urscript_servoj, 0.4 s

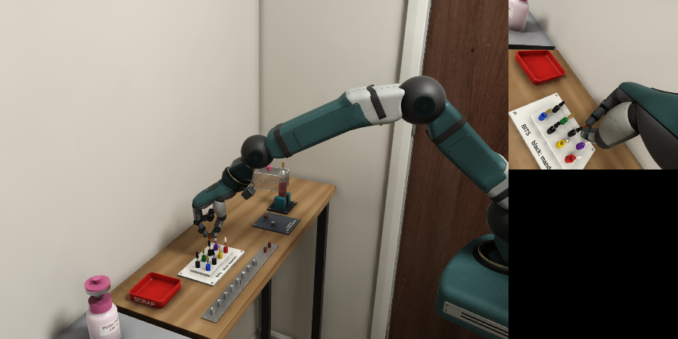R joints -34 36 81 26 0, 616 388 74, 0 0 -100, 83 55 0, 0, tips 15 38 124, 16 57 125, 6 44 66. Torso joints 475. Camera -141 1071 661, 62 -69 -39, -74 -67 0
servoj([-0.5872, 0.6331, 1.4097, 0.4504, 0.0027])
rq_move(255)
set_thumb([0.015, 0.038, 0.124])
set_index([0.016, 0.057, 0.125])
set_middle([0.006, 0.044, 0.066])
set_torso([0.475])

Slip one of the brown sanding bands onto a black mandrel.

servoj([-0.5901, 0.6470, 1.4079, 0.4385, -0.0015])
set_thumb([0.016, 0.042, 0.122])
set_index([0.017, 0.053, 0.123])
